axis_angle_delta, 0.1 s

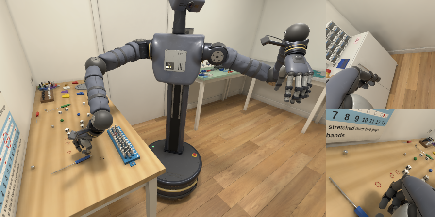R 616 -290 34, 10 -10 -99, -27 -96 7, 2, tips 17 34 107, 18 58 108, 7 43 74, -10 40 66, -22 39 59. L 390 459 320, 0 0 -100, -100 0 0, 96, tips 15 12 123, 21 -106 124, 4 -106 125, -13 -107 122, -28 -104 102. Base. Camera 1032 163 530, -86 -21 -47, -25 97 3

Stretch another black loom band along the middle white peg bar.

right position: -1.0 -0.2 0.7; rotation: 0.04 0.16 0.99 9.4; gripper: 0.1; thumb: 0.1 0.0 -0.2; index: 0.0 -0.2 -0.1; middle: 0.0 0.0 0.0; ring: 0.0 0.0 0.0; little: 0.0 0.0 0.0
left position: 0.0 0.0 0.0
base: 0.0 0.0 0.0
